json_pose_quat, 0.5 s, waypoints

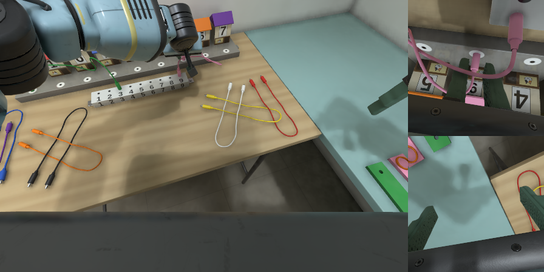R 428 -391 185, 8 1 -100, -7 100 1, 110. L 754 72 64, 63 8 -77, -14 99 0, 20. Base. Head 0 60. Camera 213 0 444, 50 0 -87, 0 -100 0
{"right": {"position": [0.428, -0.391, 0.185], "rotation": [0.038, -0.037, 0.999, 0.004], "gripper": 0.110}, "left": {"position": [0.754, 0.072, 0.064], "rotation": [0.337, -0.064, 0.939, 0.022], "gripper": 0.020}, "base": [0.000, 0.000, 0.000], "head": [0.001, 1.052]}

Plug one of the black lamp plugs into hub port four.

{"left": {"position": [0.686, 0.104, 0.136], "rotation": [0.266, -0.063, 0.962, 0.014]}, "head": [-0.002, 1.051]}
